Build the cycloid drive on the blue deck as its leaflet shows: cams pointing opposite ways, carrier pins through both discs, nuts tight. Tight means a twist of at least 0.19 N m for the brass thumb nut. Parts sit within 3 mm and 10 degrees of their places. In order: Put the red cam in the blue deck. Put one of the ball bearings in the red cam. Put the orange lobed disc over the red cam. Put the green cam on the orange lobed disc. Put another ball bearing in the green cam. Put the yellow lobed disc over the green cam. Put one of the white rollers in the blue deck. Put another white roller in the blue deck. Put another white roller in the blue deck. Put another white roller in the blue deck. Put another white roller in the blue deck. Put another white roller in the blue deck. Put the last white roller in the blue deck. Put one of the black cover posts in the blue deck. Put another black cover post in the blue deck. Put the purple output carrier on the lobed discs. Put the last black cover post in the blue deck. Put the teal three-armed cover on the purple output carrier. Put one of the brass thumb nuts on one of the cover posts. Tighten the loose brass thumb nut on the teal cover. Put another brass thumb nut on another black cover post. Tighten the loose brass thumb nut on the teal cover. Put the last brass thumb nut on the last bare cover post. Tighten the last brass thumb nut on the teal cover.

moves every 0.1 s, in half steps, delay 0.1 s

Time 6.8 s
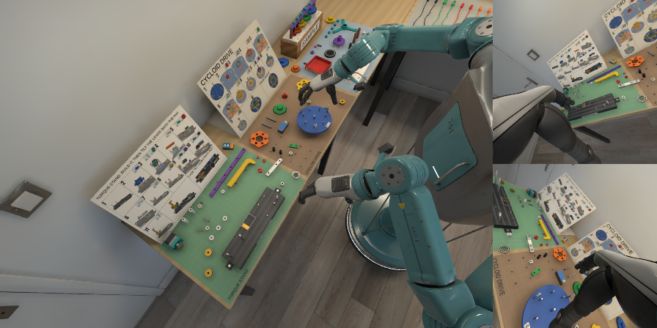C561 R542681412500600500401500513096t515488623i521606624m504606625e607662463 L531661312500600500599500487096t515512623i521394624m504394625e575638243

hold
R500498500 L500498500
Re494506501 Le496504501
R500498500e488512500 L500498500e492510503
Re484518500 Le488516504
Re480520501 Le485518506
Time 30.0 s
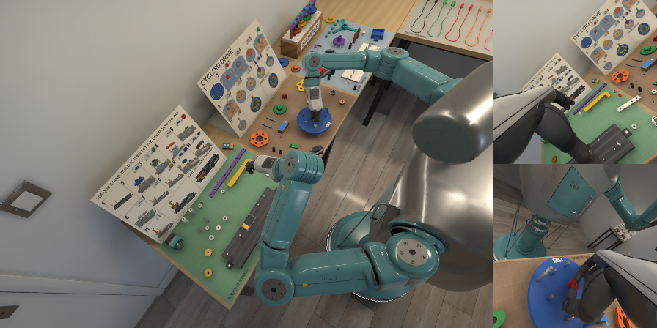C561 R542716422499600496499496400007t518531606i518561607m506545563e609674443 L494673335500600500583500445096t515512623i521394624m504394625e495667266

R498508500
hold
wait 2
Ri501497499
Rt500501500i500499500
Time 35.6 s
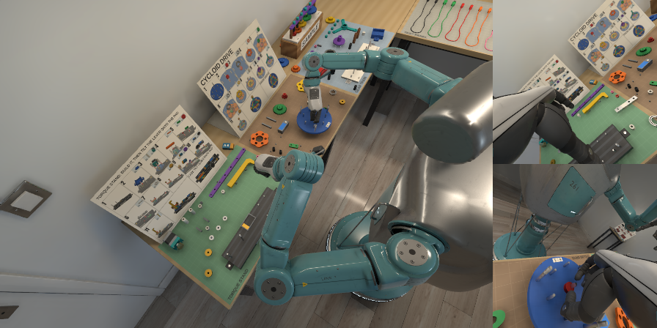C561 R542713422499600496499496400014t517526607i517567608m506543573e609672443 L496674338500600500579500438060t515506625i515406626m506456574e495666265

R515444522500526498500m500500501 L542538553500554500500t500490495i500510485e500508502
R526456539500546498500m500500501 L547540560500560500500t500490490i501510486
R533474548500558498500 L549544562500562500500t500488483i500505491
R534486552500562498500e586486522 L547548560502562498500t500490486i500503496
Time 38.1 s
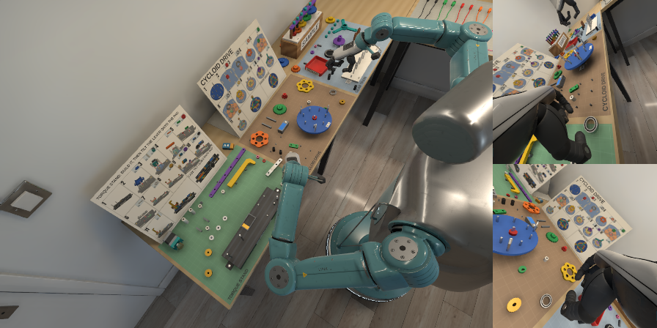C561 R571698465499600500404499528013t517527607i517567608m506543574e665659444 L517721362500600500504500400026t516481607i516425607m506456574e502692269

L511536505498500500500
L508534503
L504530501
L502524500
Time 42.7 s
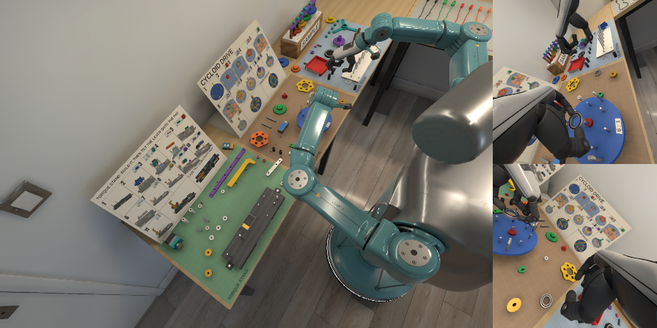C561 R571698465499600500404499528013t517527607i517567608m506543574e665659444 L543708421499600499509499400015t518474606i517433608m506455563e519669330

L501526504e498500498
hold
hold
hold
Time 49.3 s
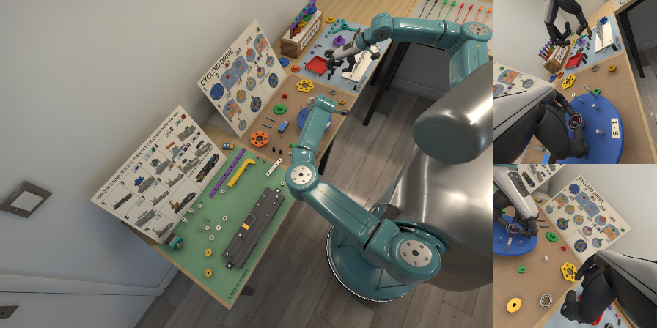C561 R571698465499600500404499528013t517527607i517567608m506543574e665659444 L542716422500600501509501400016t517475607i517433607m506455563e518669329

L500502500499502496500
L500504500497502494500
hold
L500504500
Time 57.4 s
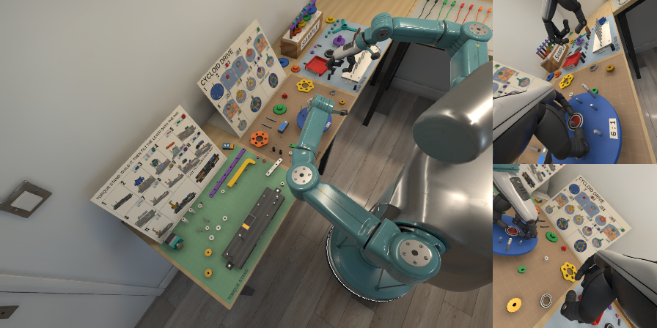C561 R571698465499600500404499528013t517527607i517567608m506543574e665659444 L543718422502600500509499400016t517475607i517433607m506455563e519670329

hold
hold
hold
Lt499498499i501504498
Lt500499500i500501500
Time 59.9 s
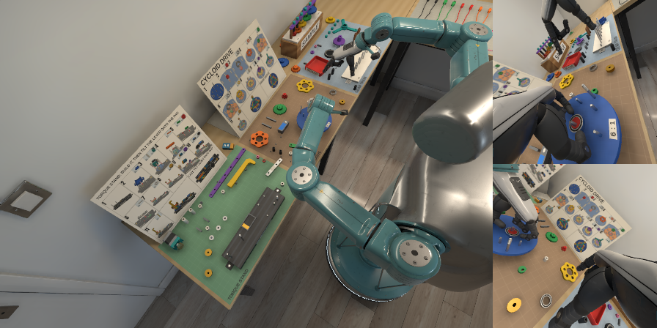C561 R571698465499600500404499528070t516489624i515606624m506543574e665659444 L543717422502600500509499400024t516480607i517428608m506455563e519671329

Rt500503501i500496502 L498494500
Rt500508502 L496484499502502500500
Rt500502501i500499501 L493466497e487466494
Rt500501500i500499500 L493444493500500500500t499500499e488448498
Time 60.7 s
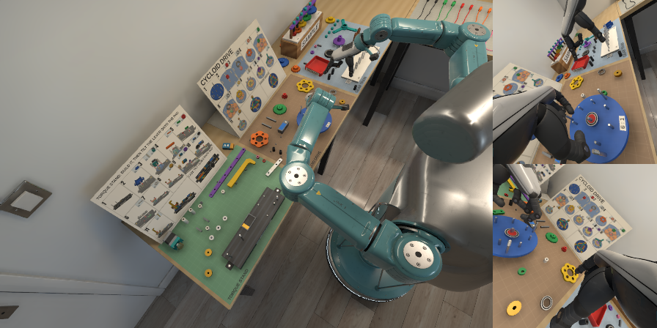C561 R568698463499600500405499530062t515492624i515597626m506543574e662660445 L537703413502600501516501401022t516479607i517428608m506457569e510660321

R431500453500506500500 L438488408498478500500m500500505
R417500445500508500500 L438492406498478500500
R411500442500510500500 L438494404498476500500
R411500440500510500500 L438496404498476500500
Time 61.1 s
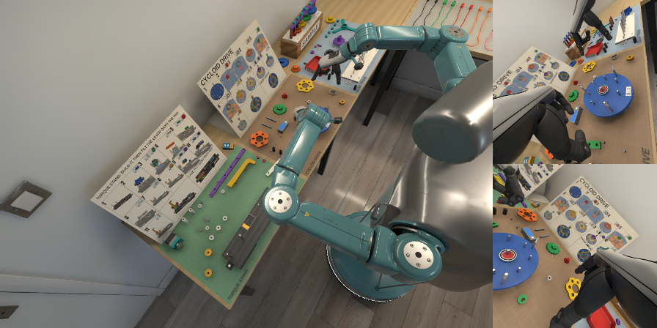C561 R552698452499600499406500535062t515492624i515597626m506543574e646664449 L524701394501600501532501405022t517479607i517428608m506457574e500660303

R411500440500508500500e397508503 L438496404498476500500
R411500440502508500500e396502497 L438494404498478500500
R409500440502510500500e395502489 L438494406498478500500
R409502440500510500500 L436494406498476500500
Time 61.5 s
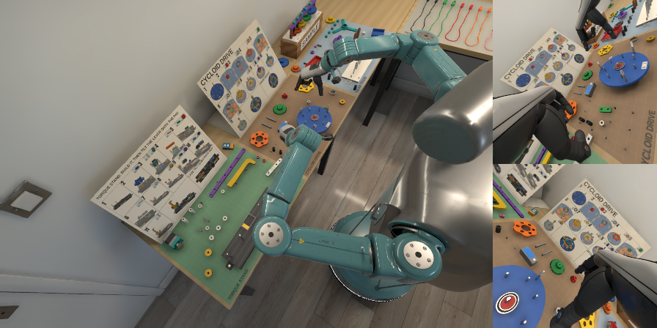C561 R533698440500600500409500542062t515492624i515597626m506543574e624665448 L510699373500600501547501412022t517479607i517428608m506457574e494660283

R411500440500510500500 L439494410498476500500
R411500440500510500500 L445494415498480500500m500500501
R411500442500508502500 L453496428500484500500
R411500442502508502500 L467496450500488500500
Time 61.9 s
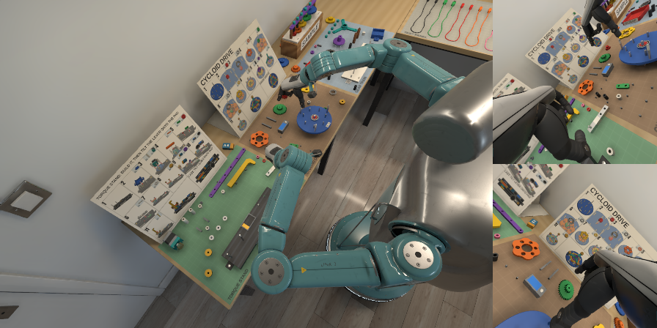C561 R513698427500600499412501548062t515492624i515597626m506543574e602665441 L499698356500600501560501420022t517479607i517428608m506457574e494660265

R411500442502510502500e407488443 L482498472498492500500
R411502442500510500500e412484436
R415508444500508500500 L498500498
R424520448500508502500
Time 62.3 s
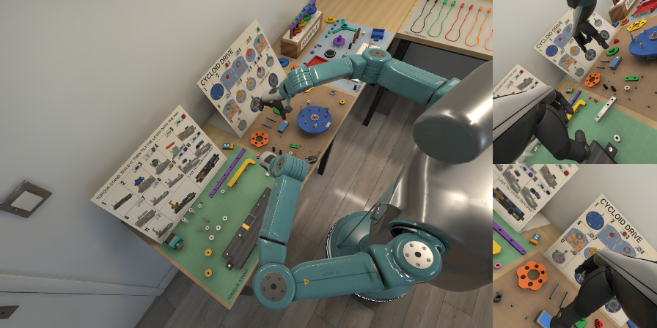C561 R495699415501600500416501554062t515492624i515597626m506543574e583663428 L496698352500600500563500422022t517479607i517428608m506457575e495660262

R442536460500506502500 L500500500
R467554479
R487560494
R496548501
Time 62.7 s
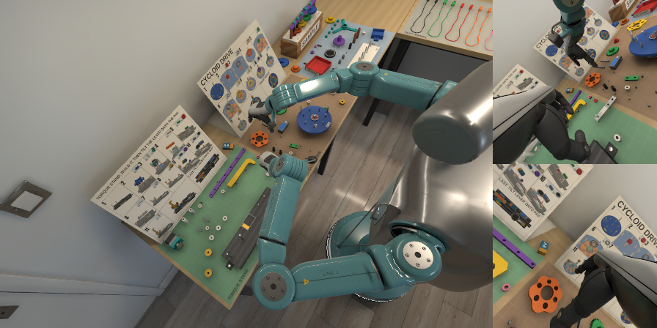C561 R486708410501600500417501556062t515492624i515597626m506543574e576667419 L496698352500600500563500422022t517479607i517428608m506457575e495660262

R500528500
R500512500
R500504500
hold
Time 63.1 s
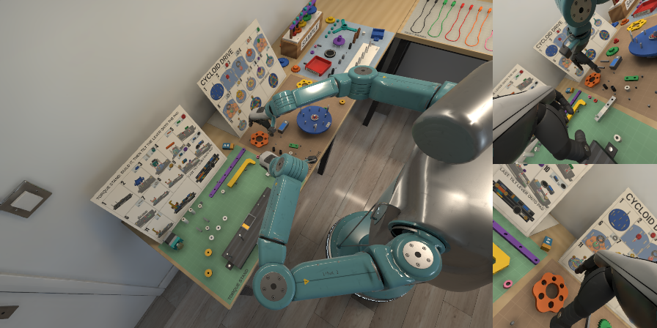C561 R486712410500600500417500556062t515492624i515597626m506543574e577669419 L496698352500600500563500422022t517479607i517428608m506457575e495660262

hold
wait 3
R497508496500502500500
R495518491
R492530487
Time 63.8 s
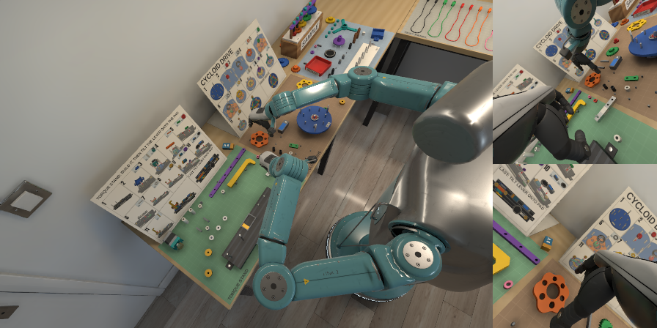C561 R486714409500600500417500556062t515492624i515597626m506543574e576670418 L496698352500600500563500422022t517479607i517428608m506457575e495660262

R492538487502502500500
R494536489
R497530492
R498524498e500504498
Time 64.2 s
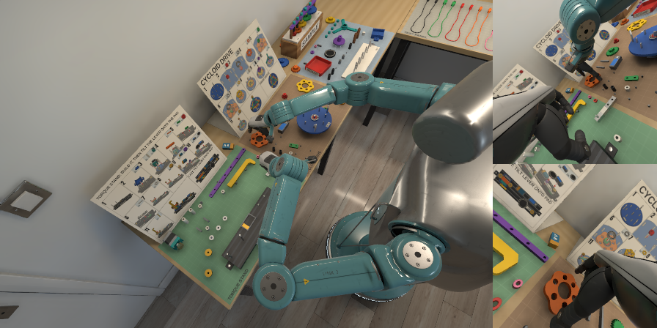C561 R485721407500600500418500557062t515492624i515597626m506543574e575674415 L496698352500600500563500422022t517479607i517428608m506457575e495660262

R498518500
R500510500
hold
hold
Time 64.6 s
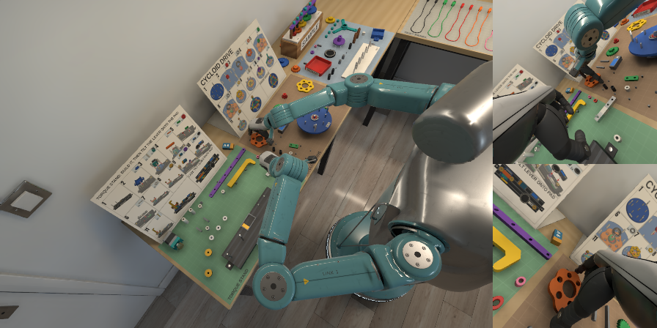C561 R484724406500600500418500557062t515492624i515597626m506543574e575674415 L496698352500600500563500422022t517479607i517428608m506457575e495660262

hold
Rt500506500i500501499
hold
Rt500505500
Rt500501500i500505499
Rt500504501i500503499
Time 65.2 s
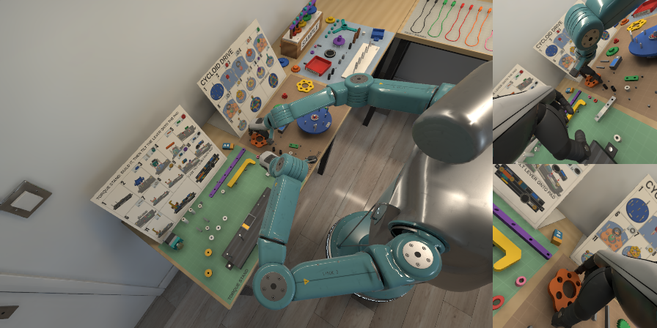C561 R484724406500600500418500557056t515497624i516595627m506543574e575674415 L496698352500600500563500422022t517479607i517428608m506457575e495660262

Rt500508501i500498500m500500497
Rt500511501i500492501
Rt500510501m500500497
Rt500510500i500492501m500500497
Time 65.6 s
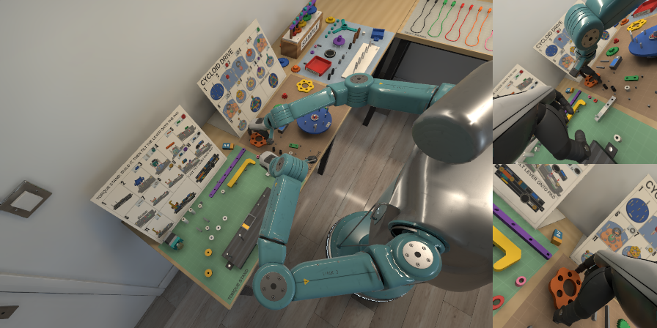C561 R484724407500600500418500557052t515502625i515596626m506543571e575674415 L496698352500600500563500422022t517479607i517428608m506457575e495660262

Rm500500497
Rt500509500m500500497
Ri500491501m500500497
Rm500500497
R500498500
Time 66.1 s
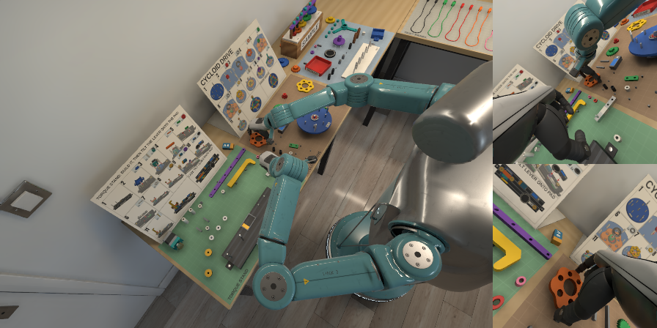C561 R484724407500600500418500557052t515503625i515596626m506543567e575674415 L496698352500600500563500422022t517479607i517428608m506457575e495660262

R500486500m500500497
R500472500
R500452500
R500436500m500501499
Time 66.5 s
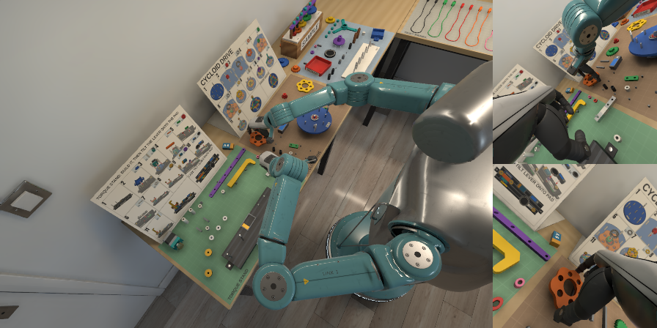C561 R484720406500600501418500557052t515503625i515595626m506543564e575672416 L496698352500600500563500422022t517479607i517428608m506457575e495660262

R504426501
R513424504
R536432511
R559444518e542476555
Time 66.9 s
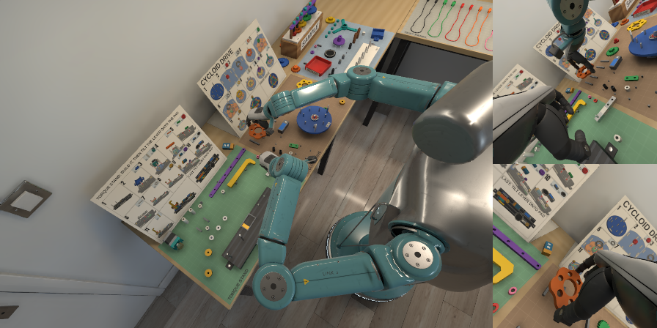C561 R486704407500600500418500557052t515503625i515595626m506544563e576665420 L496698352500600500563500422022t517479607i517428608m506457575e495660262

R584464524
R599482528
R607498529498498498500
R607502529
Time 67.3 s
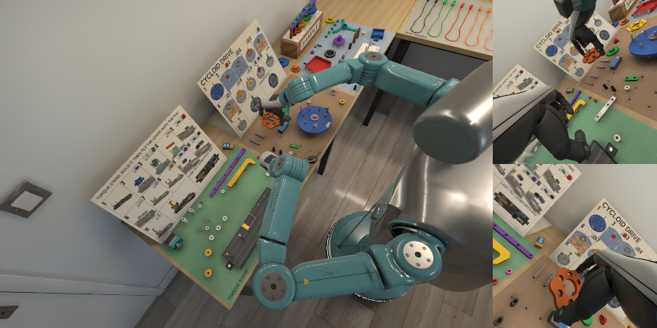C561 R504698412499600501418499557052t515503625i515595626m506544563e591665434 L496698352500600500563500422022t517479607i517428608m506457575e495660262

R609502531
R609502531e594500551
R607506529e597498543
R601510528e596500535
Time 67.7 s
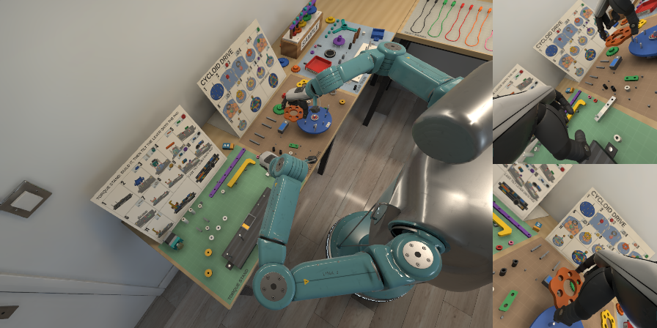C561 R527698418499600500417499556052t515503625i515595626m506544563e610666445 L496698352500600500563500422022t517479607i517428608m506457575e495660262

R582524523
R561540515
R532542510
R513536504
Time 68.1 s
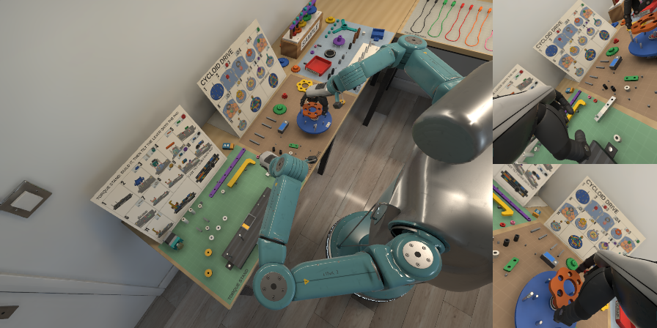C561 R543703422500600500417500556052t515503625i515595626m506544563e625668448 L496698352500600500563500422022t517479607i517428608m506457575e495660262

R502520500
hold
R500502498500498500500
hold
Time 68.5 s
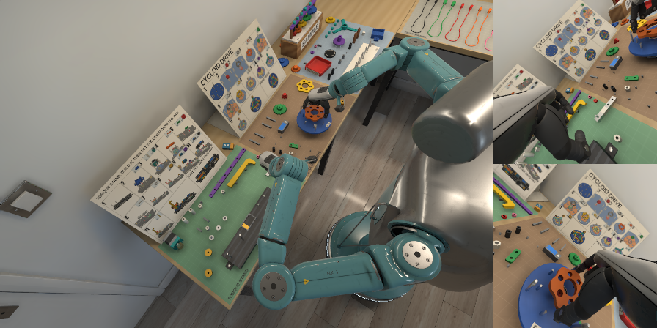C561 R543707422500600500417500556052t515503625i515595626m506544563e625670448 L496698352500600500563500422022t517479607i517428608m506457575e495660262

hold
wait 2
R502506500
R506514497
R506522497498498500500
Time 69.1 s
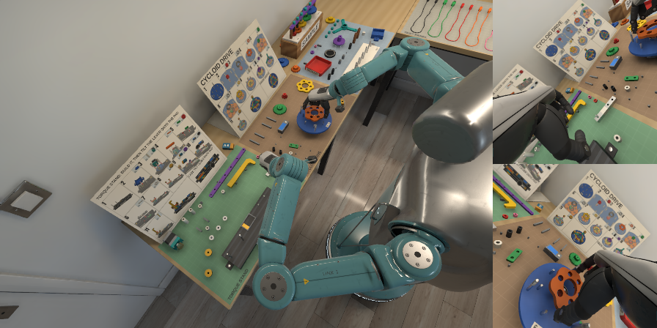C561 R543708422500600500417500556052t515503625i515595626m506544563e626670448 L496698352500600500563500422022t517479607i517428608m506457575e495660262

R502522500
R500512502500500500500
R500504500
hold
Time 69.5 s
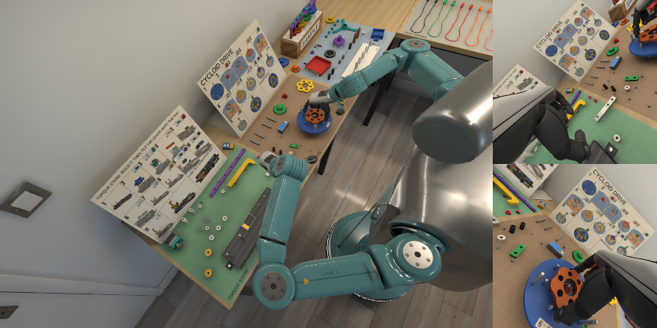C561 R544711422500600499417500555052t515503625i515595626m506544563e627672448 L496698352500600500563500422022t517479607i517428608m506457575e495660262

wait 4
R500500500
R500502500
R500504500
R500504500
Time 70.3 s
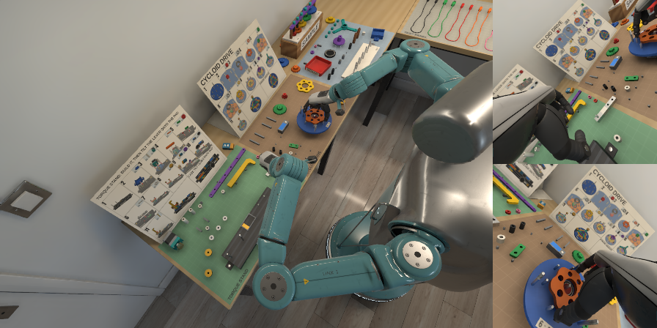C561 R544712422500600499417500555052t515503625i515595626m506544563e627672448 L496698352500600500563500422022t517479607i517428608m506457575e495660262

R500504500
R500504500
hold
R500502500
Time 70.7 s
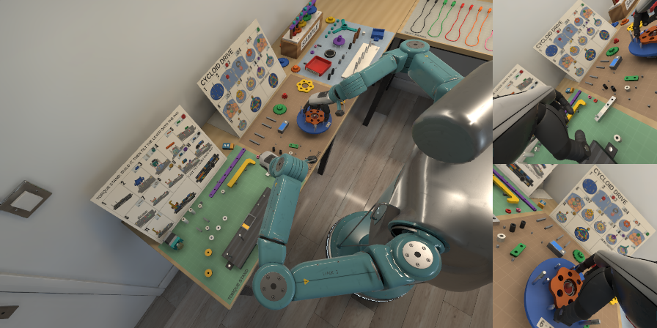C561 R544713422500600499417500555052t515503625i515595626m506544563e627672448 L496698352500600500563500422022t517479607i517428608m506457575e495660262

R500506500
R500508500
R500508500
hold
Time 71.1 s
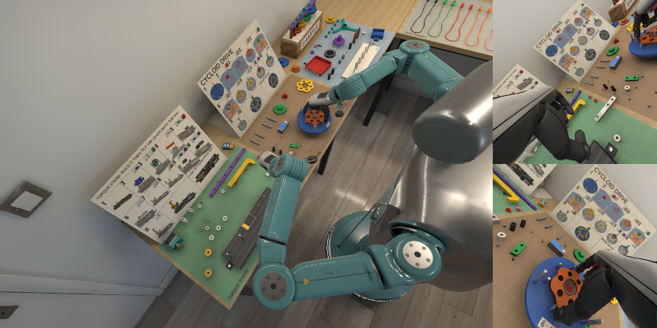C561 R544714422500600499417500555052t515503625i515595626m506544563e627673448 L496698352500600500563500422022t517479607i517428608m506457575e495660262

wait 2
Rt500504500i500496501
Rt500499500i500499500
Ri500501500
Rt500499500i500502500
Rt500499500i500502500
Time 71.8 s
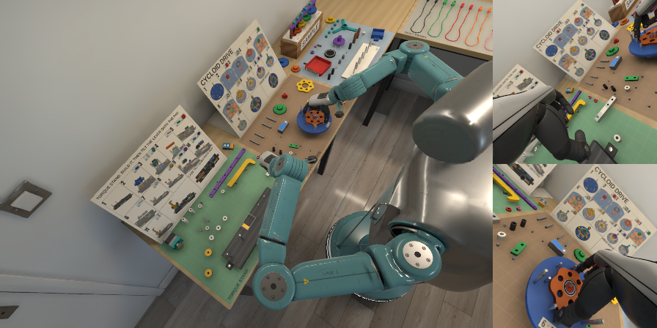C561 R544714422500600499417500555055t515501624i515598626m506544563e627673448 L496698352500600500563500422022t517479607i517428608m506457575e495660262

Rt500498500i500501500
Ri500501500
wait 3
R500490500
R500476500
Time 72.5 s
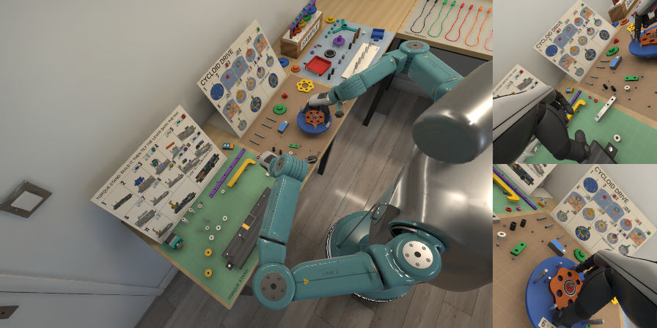C561 R544714422500600499417500555058t515499624i515599626m506544563e627673448 L496698352500600500563500422022t517479607i517428608m506457575e495660262

R500458500t500497500m500499504
R500448500i500499500m500500506
R500454500500500498500t500497500m500500507
R500466500m500500506
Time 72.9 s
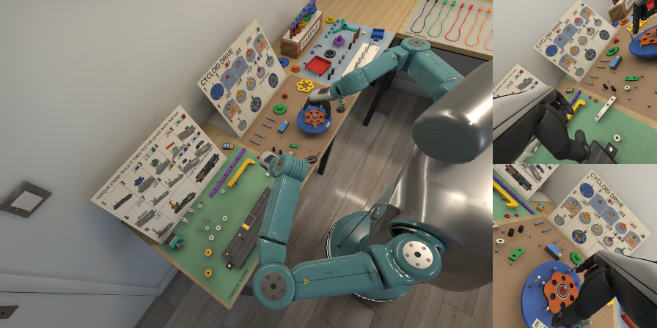C561 R544705422500600499417500555060t515496624i515598626m506544568e625669448 L496698352500600500563500422022t517479607i517428608m506457575e495660262

R500484500i500501500m500500505
hold
Rm500500502
hold
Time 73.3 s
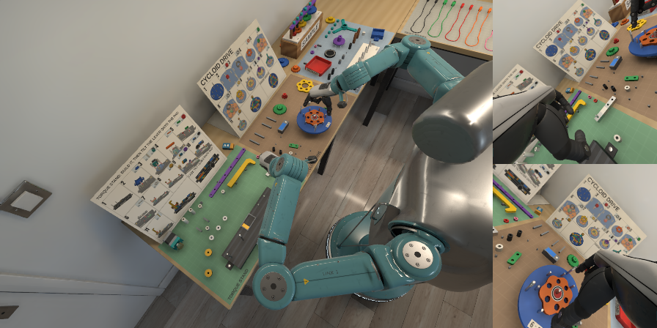C561 R544702422501600499417501555061t515495624i515599626m506544574e625668448 L496698352500600500563500422022t517479607i517428608m506457575e495660262

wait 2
Rt500498500i500502499
Rt500496499i500504498
Rt500494499i500506498
Ri500508498
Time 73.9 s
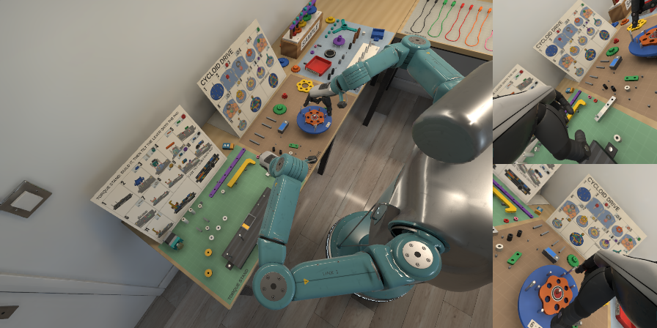C561 R544702422501600499417501555065t515491624i515599626m506544574e625668448 L496698352500600500563500422022t517479607i517428608m506457575e495660262

hold
hold
hold
hold
hold
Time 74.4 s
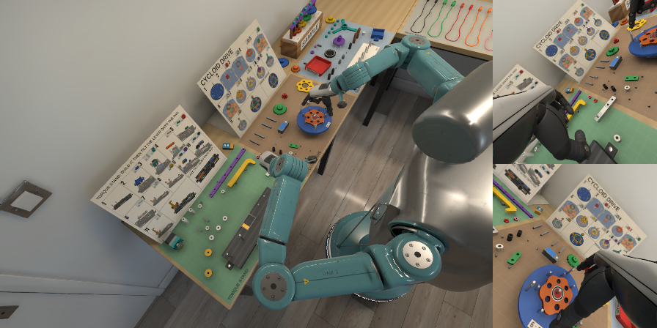C561 R544702422501600499417501555071t515488623i515606624m506544574e625668448 L496698352500600500563500422022t517479607i517428608m506457575e495660262

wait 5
R500490500e502488502
R503480506500496500500t500507501i500491502
R518478528500488500500t500512501i500486502
R532486552500478502500t501514500i500484497
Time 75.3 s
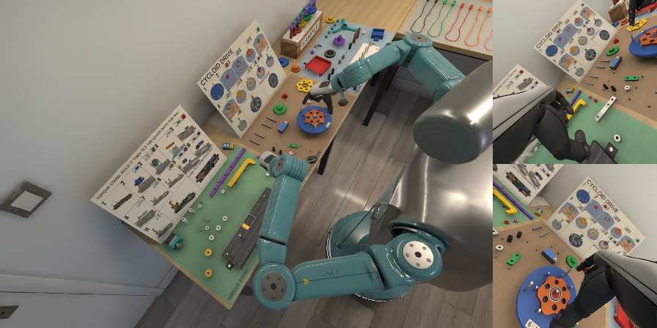C561 R545699424501600499415501552061t515495624i515598625m506544574e628665449 L496698352500600500563500422022t517479607i517428608m506457575e495660262

R544494570500470502500t500512496i500488493
R550502578500466502500t500511489i500489485
R547514574500468500500t501512484i501489486
R540530565502472500500t501509486i501490490
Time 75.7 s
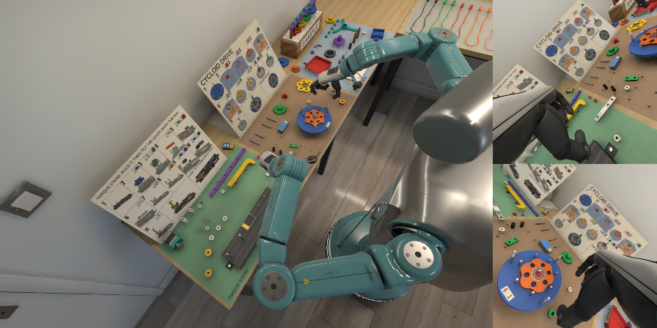C561 R555700439500600500405500531035t516511615i515579611m506544574e648664448 L496698352500600500563500422022t517479607i517428608m506457575e495660262

R527550545502480500500t501511492i501490496
R516562526500488500500t500504499i500500499
R506566511t500505499i500497499m500500499
R503562504t500503499i500497500m500500501
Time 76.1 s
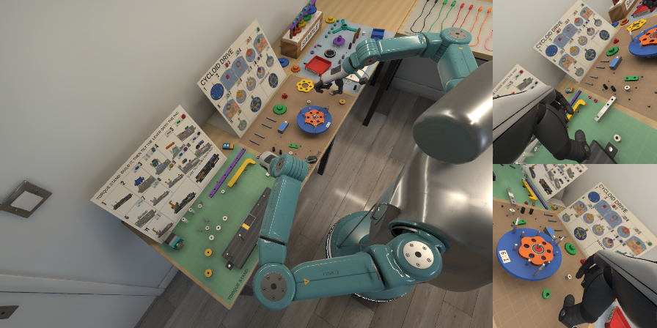C561 R559711446500600500402500521024t516520608i516574607m506544574e655665447 L496698352500600500563500422022t517479607i517428608m506457575e495660262

R500550498
R500532498t500502499m500500501
R500516500t500499500
Rt500501500i500497499m500500499
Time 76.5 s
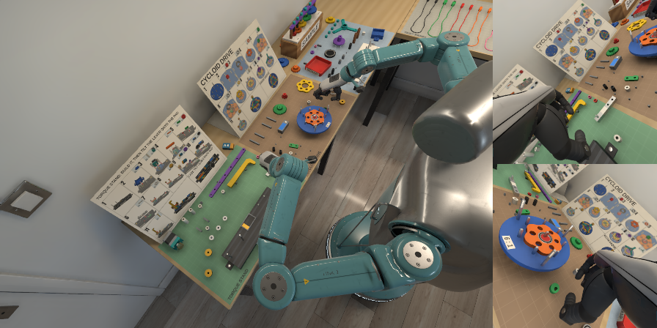C561 R559719446500600500402500522018t516523606i517569608m506544575e655667447 L496698352500600500563500422022t517479607i517428608m506457575e495660262

Ri500501500
Ri500499500
Ri500501500
hold
Ri500501500m500500501
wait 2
R499508494
R499518490
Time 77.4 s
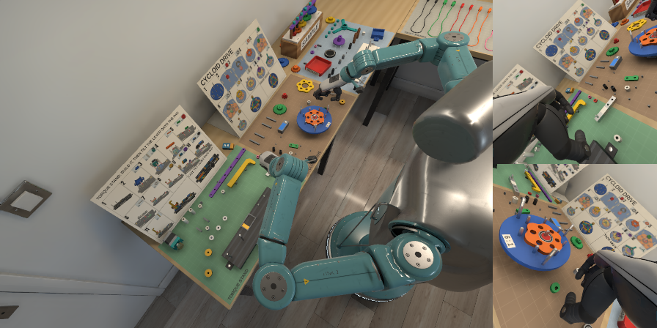C561 R559719446500600500402500522017t516524606i517570607m506544575e655667447 L496698352500600500563500422022t517479607i517428608m506457575e495660262

R498530484
R497538482
R498538484
R497532490
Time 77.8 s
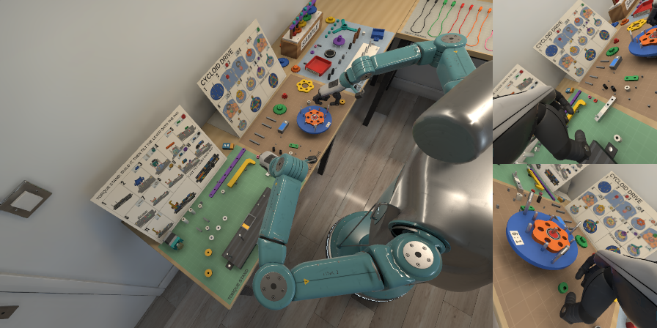C561 R558726443500600500402500522017t516524606i517570607m506544575e654670446 L496698352500600500563500422022t517479607i517428608m506457575e495660262

R500524498e496500501
R500518500
R500510502
hold
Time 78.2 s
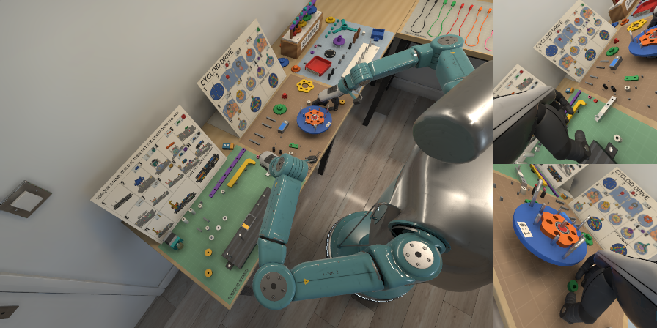C561 R558730442500600500402500522017t516524606i517570607m506544575e653670446 L496698352500600500563500422022t517479607i517428608m506457575e495660262

hold
Rt501502500i500498501
Rt501505500i500496501
hold
Ri500495500
Rt500502500i500495500
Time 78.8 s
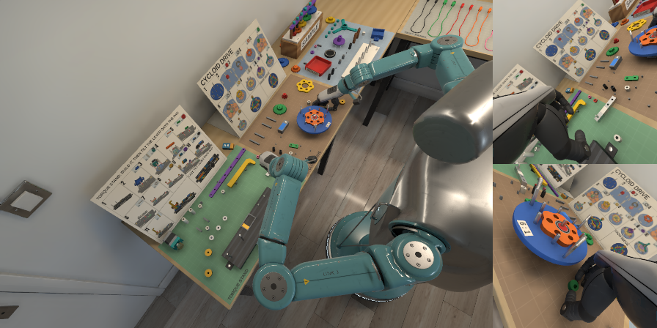C561 R558730442500600500402500522012t517528606i517566608m506544575e653670446 L496698352500600500563500422022t517479607i517428608m506457575e495660262

hold
Rt500502500i500496500
Rt500503500i500496500
Rt500499500i500499500m500500499
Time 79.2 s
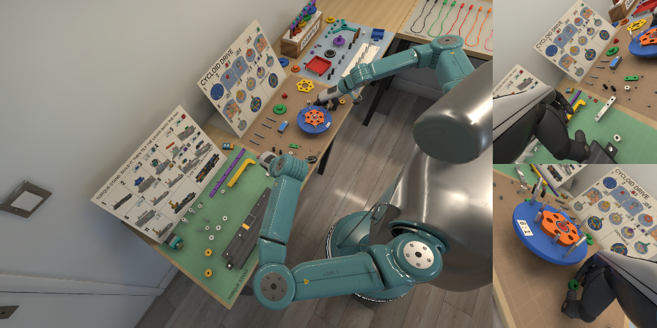C561 R558730442500600500402500522008t517530606i518562607m506544575e653670446 L496698352500600500563500422022t517479607i517428608m506457575e495660262

Rt500501499i500498499m500500498
Rt501502498i501497498m500500497
Rm500500497
Rt501504499i501496499m500500497
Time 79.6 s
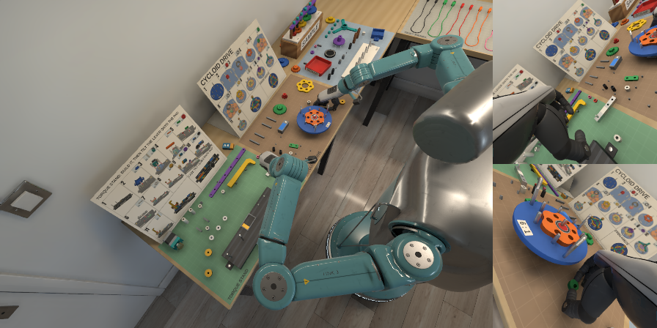C561 R558730442500600500402500522007t518531606i518561607m506544572e653670446 L496698352500600500563500422022t517479607i517428608m506457575e495660262

Rt500502500i500497500m500500497
Rt500501500i500498500m500500497
Rm500500497
Rt500502499i501497499m500500497
